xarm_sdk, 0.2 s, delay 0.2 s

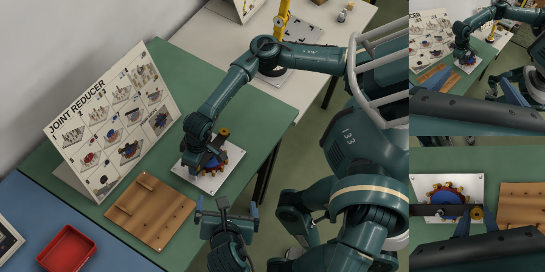R 490 40 82, 0 -1 -100, 14 99 -1, 29. L 368 266 321, 13 -85 -51, -99 -13 -3, 110. Base. Camera 340 815 1363, 10 -57 -82, -97 -23 4
right.set_servo_cartesian([490.2, 40.3, 81.9, -179.3, 0.0, 171.8])
right.set_gripper_position(223)
left.set_servo_cartesian([367.9, 265.6, 321.0, -176.1, -59.0, -85.8])
left.set_gripper_position(850)
base.move(0.0, 0.0, 0.0)

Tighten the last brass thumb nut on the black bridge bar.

right.set_servo_cartesian([490.5, 40.3, 81.9, -179.4, 0.7, 120.7])
right.set_gripper_position(177)
left.set_servo_cartesian([367.9, 265.7, 321.0, -176.1, -59.0, -85.8])
